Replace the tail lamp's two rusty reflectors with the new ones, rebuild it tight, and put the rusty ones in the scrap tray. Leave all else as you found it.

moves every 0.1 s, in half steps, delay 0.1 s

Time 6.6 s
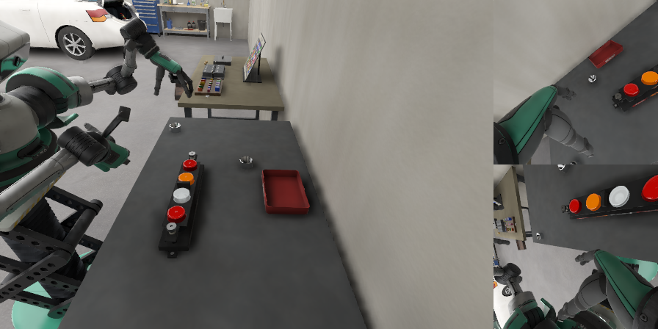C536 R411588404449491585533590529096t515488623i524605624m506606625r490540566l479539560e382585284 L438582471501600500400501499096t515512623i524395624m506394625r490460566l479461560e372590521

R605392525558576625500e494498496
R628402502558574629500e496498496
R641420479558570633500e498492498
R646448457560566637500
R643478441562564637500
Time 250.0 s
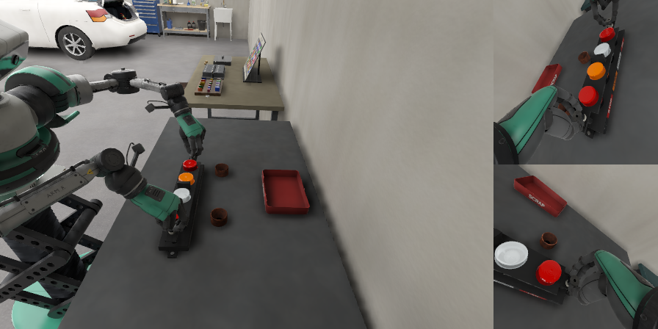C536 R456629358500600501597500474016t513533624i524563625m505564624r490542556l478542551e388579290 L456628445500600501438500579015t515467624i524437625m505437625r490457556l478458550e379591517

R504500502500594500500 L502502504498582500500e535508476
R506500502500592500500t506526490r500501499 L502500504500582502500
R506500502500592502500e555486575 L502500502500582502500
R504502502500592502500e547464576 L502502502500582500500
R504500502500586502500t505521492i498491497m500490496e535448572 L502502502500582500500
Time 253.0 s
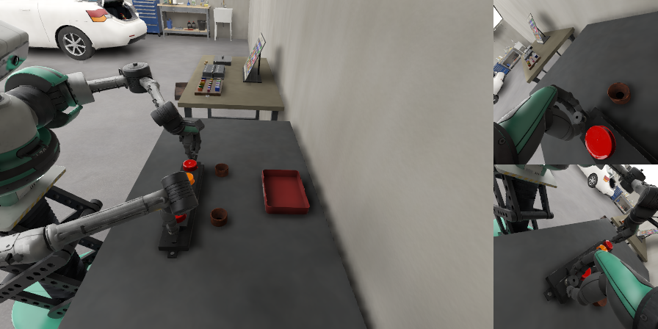C536 R457630357500600501456500590018t515531624i523564625m506563625r490540565l479539558e398583300 L457628444501600500467500406020t515472625i524438625m506437626r490460566l479461559e403577492

Rt502519493i499491497m499491496r500500497l501501497 L500500502500502502500t502475490i498509496m500511494
Ri499491497r500500497 Lt502472489i498510496m500511495r500500497l501499497
Rl500500498 Lr500500497
R500498500500510500500t502520493i498490496r500500497l500500498 L500498502500510500500t503473490i499511497m499512495r500500497l500500498e494488508
R500498500500550500500l500500498 L500498504500550500500r500500497l500500498e474474535
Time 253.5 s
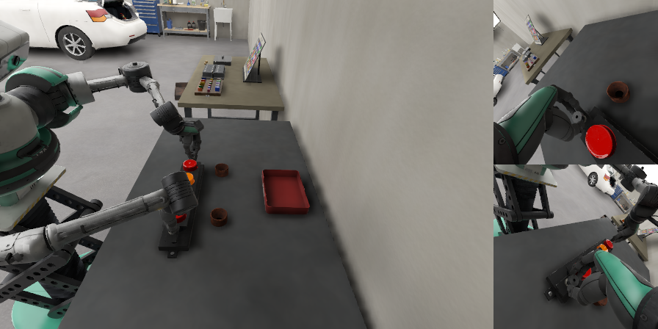C536 R457630357500600500458500591017t515531624i524564625m505562624r490540560l479539555e398582299 L457628444500600500464500407016t515470624i523439624m506439624r490460561l479460556e402576492

R498498500500592498500t502521493i498489497r500501497l500501498 L500498504500592500500r500500497l500500498e451472566
R498498500500616498500i498489497l500501498 L498498502498616500500
R500498502502618498500t502523491i498487496m500490495r500501498l500501498e427482439 L500498502498620502500t500472489m500510496r500499497l500499498
R502498502502610500500t503524491m500489495r500501498 L500498502500612500500
R502498502502602498500l500501499 L500498502500604498500
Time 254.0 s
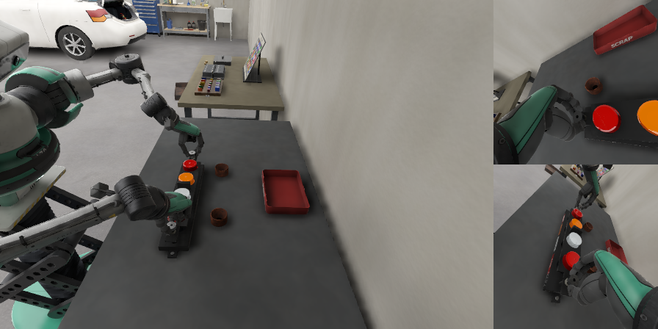C536 R457630357500600499545500589016t515532624i524564625m505562624r490541557l478541552e382579285 L457628444499600500405499470016t518469624i524439625m506439625r490459557l479459553e388575509

R502498502502598498500r500501499 L500498502498598500500t499474490m500511495r499499499l500499498
R502498502502596498500 L500498502498598500500
R502498502502596500500 L502498502498598500500t499476491r500499499
R504498500500598500500 L502498502498598498500
R504498500500600500500 L502498502498600500500t499477491m500511495r500498499
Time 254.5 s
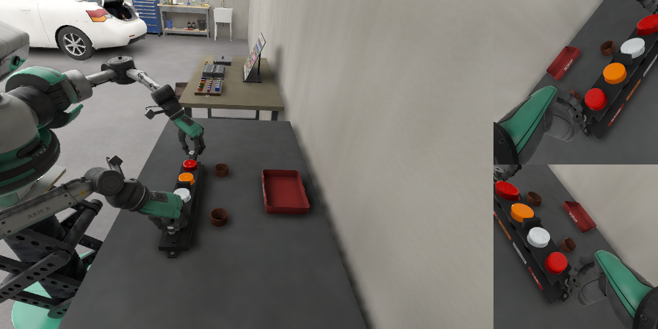C536 R457630357500600501596500526016t514531624i523563625m505562624r490542556l478542551e380576284 L457628444499600501414499551016t517469624i524438625m506439625r490458556l478458551e378579518

R504498500500602500500 L502500502498602500500
R504498500500604500500 L502500502498604500500e529510481
R504498500498610500500 L502498502498608500500
R504498500498616500500e576478586 L502498502498614500500t499476491m500512495
R506498498498620502500 L502500502498618500500
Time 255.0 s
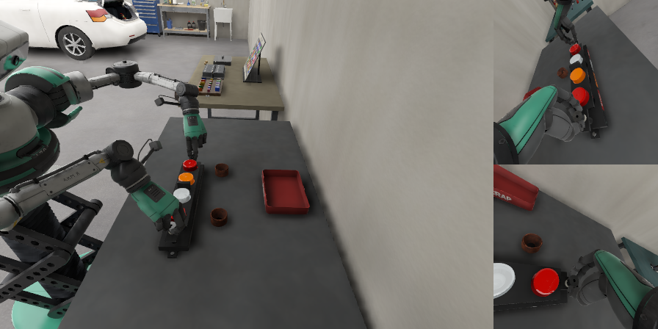C536 R457630357501600501579500439016t513531624i523562625m505562624r490542556l478542551e395573298 L457628444500600501488499599016t516469624i524438625m506438625r490457556l478458551e386583511

R504498498498620502500t506526490m500491496r499501500e562472595 L502500502500622500500e580506420
R502498498498598502500t504515495i499494498m500495498r500501500e540462580 L502498500500598500500t500486496i498507498m499508497
R502496498498548500500t501502500i500499500m500499500r501500500e516458547 L502498498500548502500t501499500i500501500m500501500
R500496498498488502500t501499500i500502500m500501500r500499500e492466502 L502498498500488500500t501501500i500499500m500499500
R500498498498432502500t501499500i500503500m500501500 L502500498500432500500t500501500i500499500
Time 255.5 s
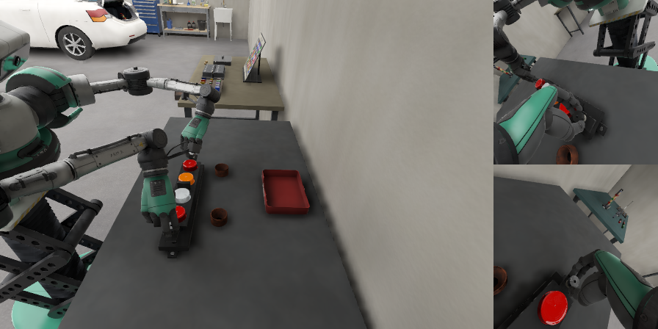C536 R457630357501600501534500406019t512529624i523562625m505563624r491542556l478542551e402565311 L457628444500600500544500590019t516471624i525437626m506437626r490457556l478458551e397584500

R500498498498396502500t501499500i500503500m500502500 L502500500500396498500t500501500i500498500m500498500
R498500500498382500500t500499499i500503500m500503499 L498500500500382500500t500502499i500498499m500498499e422490574
R498498498498382500500t501496499i500505500m500505500r500500502l500499502 L498498500498384498500t500506500i499495500m500494500r500501502l500501501
R498500498498390500500t502496500m501505501r500499506l500499503e431520425 L498496498498390498500t499505500i499494499m500495500r500502506l501502505
R498498498500396500500l501497504 L498498498498398498500i499497500r500502504l500501504
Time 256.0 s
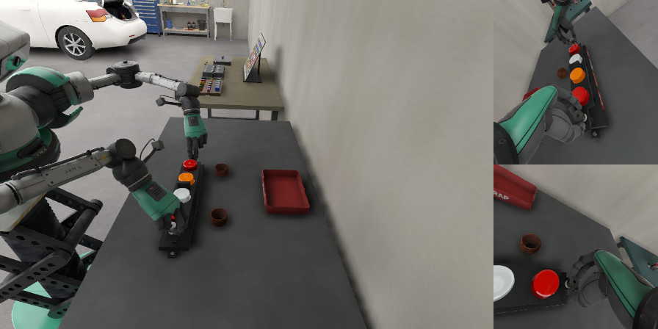C536 R457630357500600500596500472029t514524624i523568625m505568624r490541559l478541553e388568292 L457628444500600501453499588030t516475624i524431625m507431625r490458558l478460552e381581516

R498500500500402500500t501499501i500501501m501502501r500499503l501499505 L498496498498402500500r500503504l501501506
R498502498500404500500r500500502 L498502500500404500500r500502504
R502500498500404500500r500500502l500500503 L502498498500404500500l501501504e508500496
R502500498500406500500r500500503e483514485 L502500498500406500500l500500502
R502502498500406500500l500500502 L502500498500406500500r500500502
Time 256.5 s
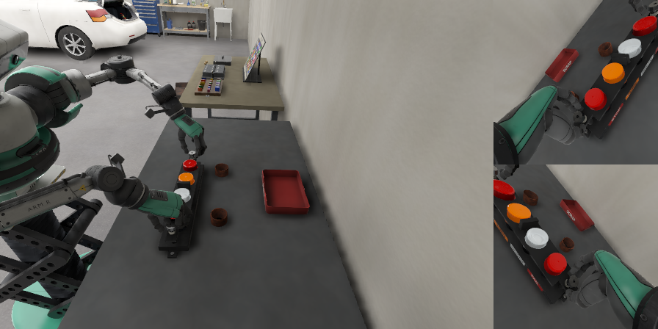C536 R457630357500600500585500553032t515523625i523570626m506570625r490540564l478539558e378573283 L457629444499600500403500524031t515476624i524430625m506430625r490461564l479461559e379579517

R502494500500408500500r500500502 L502496500502406498500l500500501
R500500500500408500500e529540513 L500500500502406500500r500499501
R500500500500404500500 L500500500502404502500r500499501
R500504498500394502500 L502500502502394502500e569484427
R502498500500384500500t500506500i500495500m500495500 L500500500502384502500t500496500i500504500m500505500
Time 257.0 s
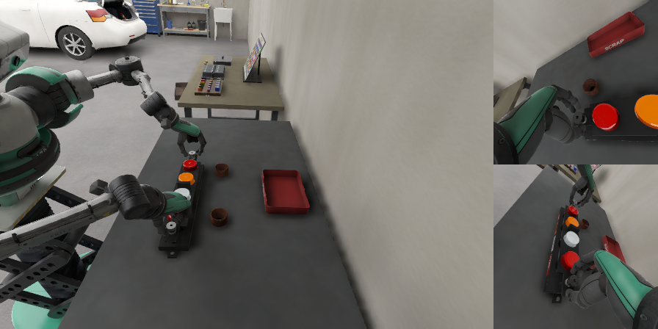C536 R457630357501600499518500598032t515523625i523570626m506570625r490540566l478539560e386580288 L457628444500600499417500444031t515476624i524430625m506430625r490460566l479461560e393576504

R500498502500380500500i500494500 L498498500502380502500t500491500e564472407
R500500502500398500500t500506500i500494500m500495500 L498500500502398502500t500496500i500505500m500505500e548468418
Rt500505500i500495500m500495500 Lt500497500i500505500m500506500
R498500500498508500500t501506498i500497499m500498499 L498498502502506502500t500502500i500505500
R498498498498566500500t501515495i499492497m500494497r500500498l501500498e458494452 L496500502500566502500t500497499i500501500m500502499
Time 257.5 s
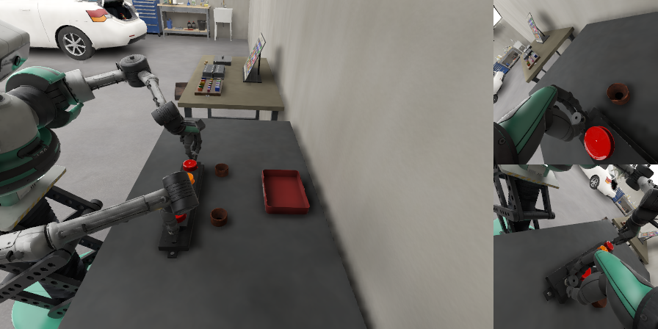C536 R457630357501600501458500591019t515529625i524564626m506563625r490540566l478539560e397582299 L457628444500600500464500407021t515473625i524437625m507437626r490460566l479461560e402571491

R498498498500602500500t503523491i498488495m499491495r500500497 L496500500500602500500t501485496i499504498m499505497r500500498l500500498
R498498500500618500500t504524491i498487495m499490495l501500497 L496498500500618500500t502474491i499508496m499509495r500500497l501500497e436502583
R498498500502618500500t504525490i498486495m499489495r500500497e429478443 L498498500500616500500t502472490i498510496m499511495
R500496502502610498500r500500497l501500498 L500498502500608500500t500474490i498511496m500513494r500500497l501499497
R500496502502600498500l500500498 L500498504498600500500i498510497r500500497
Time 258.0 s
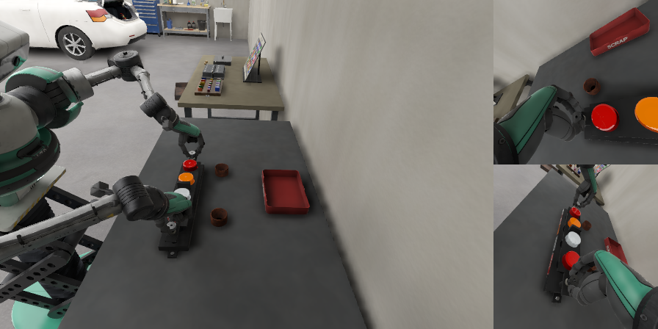C536 R457630357500600500548501587016t514532624i525563625m506562624r490540562l479539556e381578284 L457628443500600500404500474015t518469624i523439624m505438625r490460563l479461557e387572509

R500498502502596498500r500500497l500500498 L500498504498596500500t498475490l500500498
R502498502502594498500 L502498504498594500500r500500497l500500498
R502498502500592500500t505524491r500501497l500501498 L502498504498592500500
R502496502500594500500e525496517 L504498504498592500500t497475491r500499497l500499498e483512513
R502498502500596500500 L504498504498594500500
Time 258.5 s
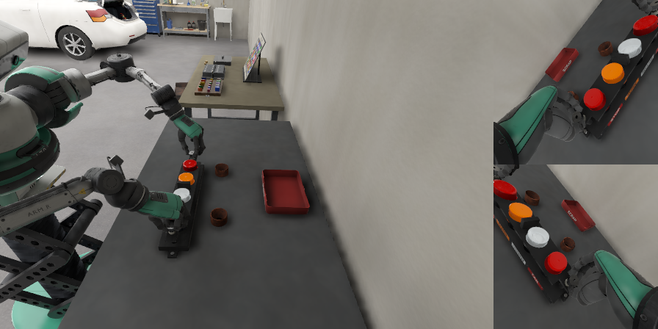C536 R457630357500600500594500533016t514532624i525563625m506562624r490541558l479540553e378575283 L456628444500600501411499546015t518469624i523439624m506437625r490460559l479460554e378576517

R502498502500598498500t505525490m500490496r499501498l500501498 L504498502498596500500
R504496502500600500500e562478555 L506498502498598500500t496475490r499499499l500499498
R504498500500604500500 L506500502498602502500
R504498500500612502500t506525490r500502499l500501499e572474583 L506500502498610502500
R504498500500618502500 L506500500498616502500r500499499
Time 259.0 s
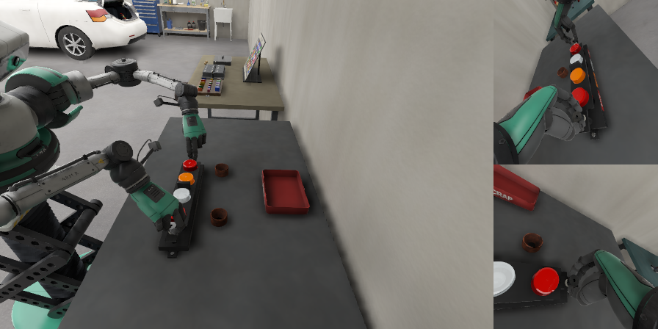C536 R457630357501600502580500441016t514532624i525562625m506562624r490542556l478542551e394571297 L456628444500600501487499599015t517469624i523439624m506437625r490459557l478459551e386581512

R504498500498620502500e562476595 L506500500498620502500
R504498500498604502500e546472586 L506498498498604502500t495476490r500498499
R504496498498562502500 L506498498498562502500
hold
R502498498 L504498496
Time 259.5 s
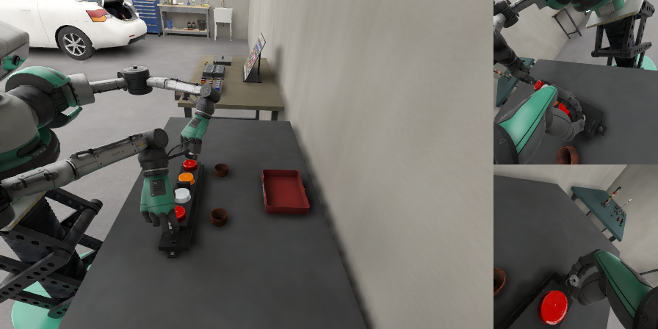C536 R457630357501600500525500403016t513531624i524562625m506562624r490543555l478542551e404567313 L456628445500600500553500585016t516468624i523438625m506436625r490457556l478458551e399583498

hold
Rt506522492i497488496m500492497 Lt496480493i499509497m500512495
R502498498500494500500t502509498i499495499m500496499e498488502 L502498496500494500500t498492498i500504499m500505499
R502498498500486500500t500499500i500501500m500501500e492480496 L502498496500486500500t500501500i500499500m499500500
R502498498500452502500t500499500 L502498496500452500500m500499500
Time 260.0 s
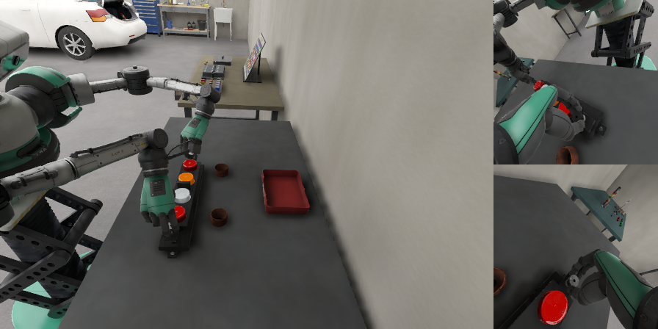C536 R457630357501600500529500404018t513530624i524563625m506562625r490543555l478542551e403565312 L456628444500600500549500587018t516469624i524438625m506436626r490457556l478458551e398583499

R502498498498412502500t500499500i500502500m500502500 L502500498500412500500t500501500i499498500m500498500
R498500498498388502500t500499500i500503500m500502500 L500500500500386500500t499501500i499498500m500497500
R496498498498382500500t500497499i500505500m500505500e432506413 L498498500500380500500t500504500i499497500m500495500
R498498498500386500500t500496499i500505500m500505500r500499502l500499501 L498496498498386500500t499506500i500495500r500500503l500501501
R498500500500392500500t501496499r500498506l500498503 L498496496498394500500t499505500i500494500r500502506l501502505
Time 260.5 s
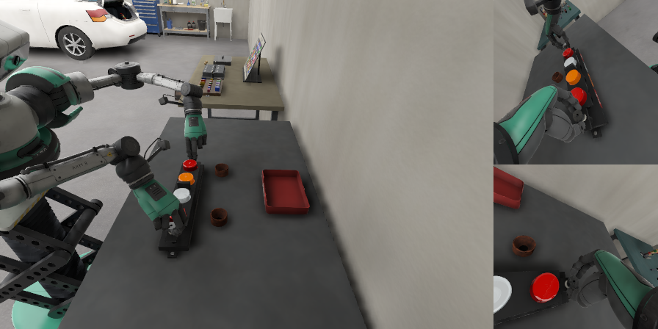C536 R457629357500600500592500461028t514525624i524568625m506568625r490543556l478542551e390566294 L457628444500600501463499593027t516474624i523432625m506431625r490457556l478459551e382581515

R500502500500398500500t501498500m500502500r500498504l500498505e439524441 L498500498498400500500i500498500r500504505l500501504e473494517
R500500500500402500500t501500501m501501501r500498507l501499503 L500500498500402498500r500502505l500501503e477476513
R500498498500404500500i499501500l502498503 L500500500500404498500i500501500r500499503l500500502
R500496498500406500500r500499505l501498503 L500494500500408498500r500499503e510490492
R500502498500408500500r500500502 L498500500500408500500r500500502l501500502
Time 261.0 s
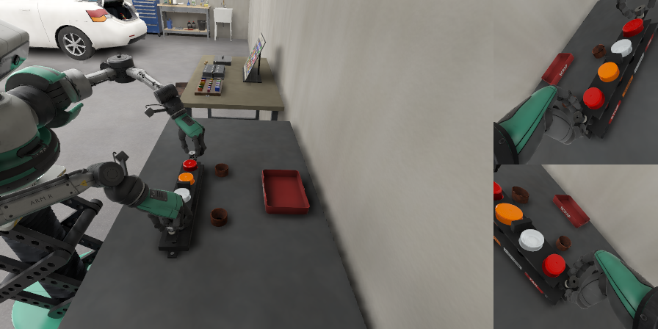C536 R457630357500600499590500544031t515523624i524570625m507570626r490540565l479539557e379571284 L456628444500600500406500534032t515477624i523430625m506430625r490459564l478460556e378577517

R502500500502410500500r500500501l500500502 L502500500500408500500
R502498500502410500500e516534505 L504500500500408500500r500501501l500500502
R500498500502408500500l500501501e533548516 L502500500502408502500r500501501l500500502
R500500500500402500500l500501501 L500500500502400502500e567480435
R500502500500390500500t500501500m500499500 L500500500502390502500m500501500e572478421
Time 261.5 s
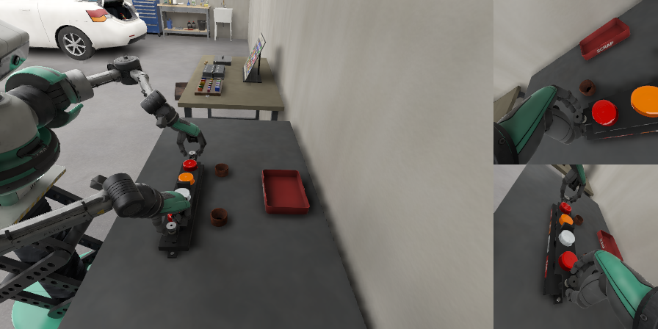C536 R457630357500600500530500595031t515524624i523570625m507570626r490540566l479539559e384580286 L457628444500600499410500455032t515477624i523430625m506430625r490460566l478461559e390575507

R502500500500382500500t500505500i500495500m500494500 L500500502502382502500t500496500i500505500m500505500e570480411
R500502500500380500500t500505500i500491500 L500500502502380502500i500509500e562472405
R500498502500412500500t500505500i500496500m500494500 L500498500504412502500t500496500i500504500m500505500
R498498502498464500500t500505500i500496500m500496500 L498496500504464502500t500496500i500505500m500505500e518484465
R498498500498528500500t500501500i500499500m500499500 L496500502502526502500
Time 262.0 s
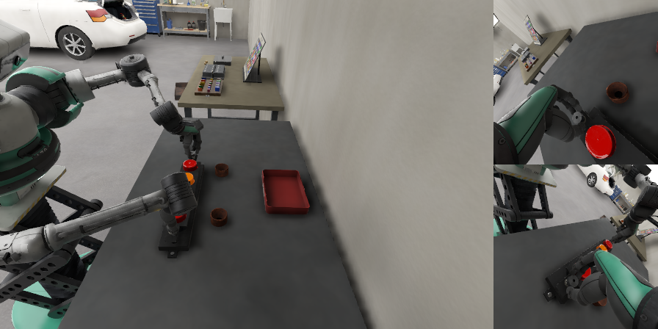C536 R457630357500600501454499589021t515528625i523564625m507563626r490540566l479539559e398582300 L457628444500600500468500405021t515473624i523436625m506436626r490460566l478461559e402570490

R498498498498580500500t501511497i499494499m499495498r500501499l500500499 L496498502500578500500t500495499m500503499
R498498498500610500500t502521493i499491497m499491496r500500497l501500497 L496500500500610500500t501486496i499506498m500506497r500499498l501500498e444496577
R498498500500620500500t504527489i498487495m499487493 L498498500500620502500t501476492i498511496m499510495r500500497
R498498500502616498500i498487495r500500497 L498498500500614502500t501474490i498513495m499512494l501500497
R498498502502606498500t504526490i498485495m499485494r500500497l501500498 L498498502498606500500t500474490i498515495m499514494r500500497e433518567
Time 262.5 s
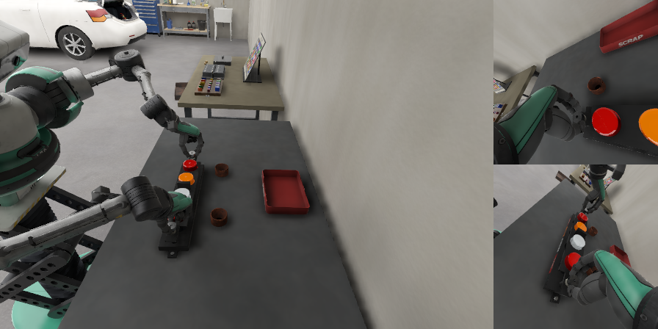C536 R457630357500600499537501593016t515532624i524563625m506562625r490540563l479539557e383581285 L457628444499600501408500462016t518469624i523438625m506438625r490460563l479460557e390571507

R500498502502598498500l500500498 L498498502498600500500r500500497l500500498
R500498502500596498500m500486494r500500497l500500498 L498498502498596500500r500500497l500500498
R500498502500596498500l500500498 L500498502498596500500t499475490r500500497l500500498
R500498500502596500500t503526490i497487495m500488494r500501497l500501498 L500498504498596500500
R500498502502596500500t503524491i497488496m499488495l500501498 L500498504498596500500t498475491i498513495r500499497l500499498
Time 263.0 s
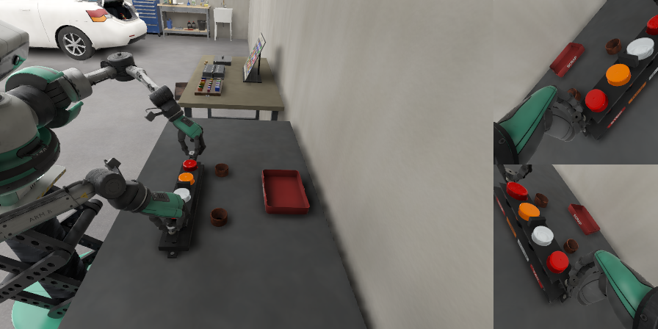C536 R457630357500600500594500534016t514531624i525562625m506561625r490540559l479540553e379577283 L456628444499600501410499544015t518469624i524440625m505438625r490460559l479460554e378576517

R500498502500598500500t503523492i497489496m499489495 L502498504498596500500e502510500
R500498502500600500500t503522492r499501499l500501499 L502498502498598500500
R502498500500600500500l500501499 L504498502498600500500t498478491i497512495m500513494r500499499l500499498e537528478
R502498500500606500500r500501499e569484569 L504500502498606502500t497479492i497510496m500512495
R502498500500614500500 L504500502498612502500t497480493r499499499
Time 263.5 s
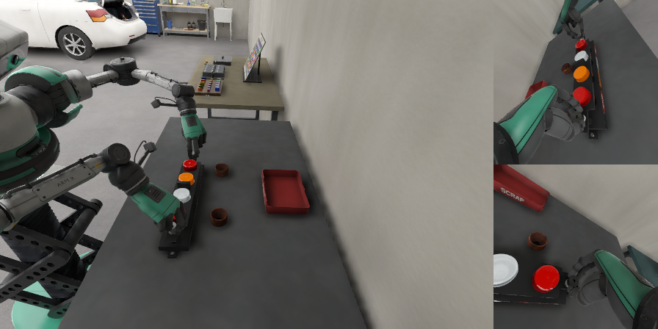C536 R457630357501600501587500451016t514531624i524562625m505561625r490542557l478541552e392574295 L456628444500600501475499597015t517469624i524439625m505438625r490459557l478459551e384581513

R502498500500620502500t504524491i498488496r500501499e568482591 L504498500498618502500t497478492i498511496r499499499
R500500500500618502500t503522493i498489497m500490496e556464595 L504498500498620500500t498478492i498512496
R500498500498582502500t502510497i499495498m500495498e535458574 L502498500498584500500t499490497i499505498m500506498
R500496500498530502500t500499500i500501500m500501500r500499500e510466535 L502498498500530502500t500501500i500499500m500499500r501501501
R500498500500468502500e485468487 L502498498500466502500
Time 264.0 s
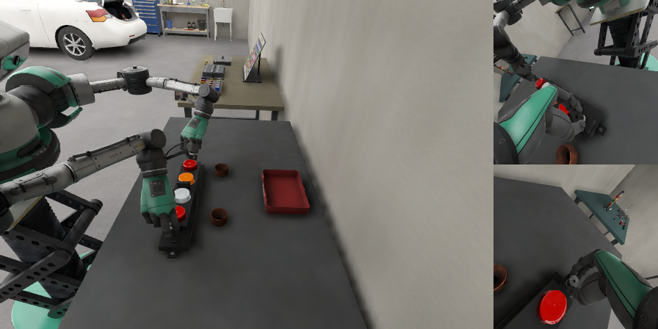C536 R457630357501600500529500404018t513529624i523562625m505562625r490542556l478541551e403567312 L456628444500600500549500587017t517470624i524438625m505437626r490458556l478459551e398583500

R500498500500418502500t501499500i500502500m500502500 L502498498500418500500t499502500i500499500m500498500
R498500500500390500500t501499500i500502500m500502500 L500498500500390500500t499502500i499499500m500498500
R498500500498382500500t500497500i500504500m500503500 L498498500500382500500t500503500i499497500m500496500e423486570
R498500498498386500500t500495500i500505500m500506500r500498502l500500503 L498498500500384500500t499505500i499494500m500495500r499500503l500501503
R498500498498392500500t500496500i500505500m501505500r500499506l500499503 L498498498498392498500i500494500m501496500r500501504
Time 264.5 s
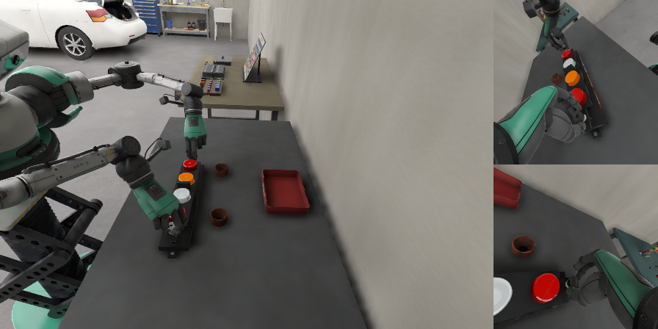C536 R457630357500600500591500460026t514525624i524567625m505566625r490541557l478541552e391567295 L457628444500600501465499594026t517474624i523433625m505433625r491459558l478459551e383581514

R500498498500398500500r500499505l501498506 L500498498498400498500i500496500r500501507l501502506
R500498500500402500500e446522449 L500498498498404498500t499501500i500499500l500501504
R500500500502404500500m500501500r500500502l500500503 L500498500500404500500
R500500498502404500500t501500500r500500502l500500502 L500498500500404500500r499500502l500500502
R500502498500406500500r500500502l500500502 L500500500500406500500l501500503
